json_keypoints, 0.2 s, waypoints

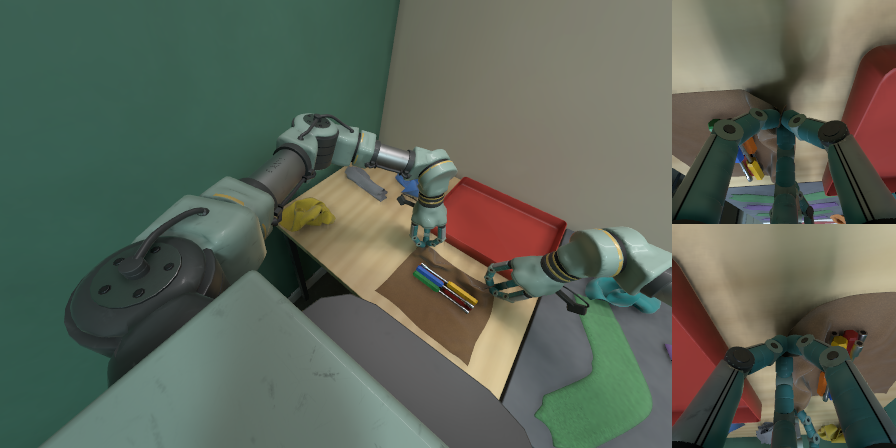R 534 -114 42, 2 23 -97, -77 63 13, 1, tips 0 -3 148, 5 6 148, -12 7 145. L 551 89 44, -1 -24 -97, 94 34 -9, 0, tips 0 5 148, 8 -8 147, -8 -2 144. Base. Camera 86 49 591, 49 41 -77, 64 -77 0
{"right": {"points": [531.1, -141.6, 158.3, 542.0, -120.5, 40.2, 526.1, -107.4, 42.9], "thumb": [0.0, -2.8, 147.8], "index": [4.9, 6.2, 147.8], "middle": [-12.3, 7.5, 145.1]}, "left": {"points": [551.2, 117.3, 160.3, 560.1, 92.1, 42.9, 541.1, 85.1, 44.7], "thumb": [0.0, 5.5, 147.5], "index": [8.1, -7.7, 147.3], "middle": [-7.5, -2.0, 143.5]}, "base": [0.0, 0.0, 0.000]}

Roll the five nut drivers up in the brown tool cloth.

{"right": {"points": [524.0, -150.2, 158.6, 537.6, -118.0, 43.4, 520.4, -108.1, 45.8], "thumb": [0.0, 9.7, 140.6], "index": [-9.0, -5.0, 138.1], "middle": [-3.3, 1.6, 140.6]}, "left": {"points": [544.8, 127.9, 160.4, 554.8, 91.6, 46.0, 535.2, 87.7, 47.3], "thumb": [0.0, -7.0, 141.1], "index": [-6.0, 3.9, 138.5], "middle": [-0.4, 0.0, 139.9]}, "base": [0.0, 0.1, 0.000]}
